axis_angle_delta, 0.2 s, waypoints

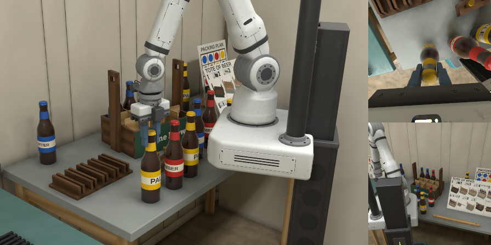R 337 203 200, 0 0 -100, -55 -83 0, 31. Base. Camera -62 1393 733, 23 -91 -35, -97 -25 2

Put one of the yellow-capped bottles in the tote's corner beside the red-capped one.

position: 0.1 -0.1 2.2; rotation: 0.51 0.83 -0.21 0.1; gripper: 0.0
base: 0.0 0.0 0.0
